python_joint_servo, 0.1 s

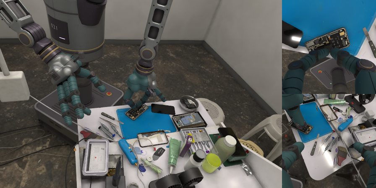R joints -15 78 22 101 97 9 -97, 435 483 160, -14 75 -64, 95 28 13, 149, tips 0 -90 232, 37 164 206, 0 87 234, -37 164 207. L joints 60 40 -9 124 43 -3 39, 229 612 29, 1 -1 -100, 85 -53 1, 2, tips 0 19 229, 37 -161 209, 0 -12 231, -37 -160 210. Torso joints 235. Camera 922 880 789, -69 -25 -67, -47 87 16
right.servo_j([-0.266, 1.364, 0.390, 1.771, 1.701, 0.153, -1.684])
right.gripper.move(0.149)
right.move_thumb(0.000, -0.090, 0.232)
right.move_index(0.037, 0.164, 0.206)
right.move_middle(0.000, 0.087, 0.234)
right.move_ring(-0.037, 0.164, 0.207)
left.servo_j([1.048, 0.702, -0.151, 2.161, 0.749, -0.051, 0.681])
left.gripper.move(0.002)
left.move_thumb(0.000, 0.019, 0.229)
left.move_index(0.037, -0.161, 0.209)
left.move_middle(0.000, -0.012, 0.231)
left.move_ring(-0.037, -0.160, 0.210)
torso.move(0.235)

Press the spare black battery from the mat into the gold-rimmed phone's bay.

right.servo_j([-0.266, 1.365, 0.390, 1.771, 1.699, 0.153, -1.683])
right.gripper.move(0.150)
right.move_thumb(0.000, -0.091, 0.232)
right.move_index(0.037, 0.165, 0.207)
left.servo_j([1.080, 0.710, -0.115, 2.155, 0.903, -0.069, 0.840])
left.gripper.move(0.015)
left.move_thumb(0.000, 0.023, 0.232)
left.move_index(0.037, -0.164, 0.207)
left.move_middle(0.000, -0.020, 0.234)
left.move_ring(-0.037, -0.164, 0.207)
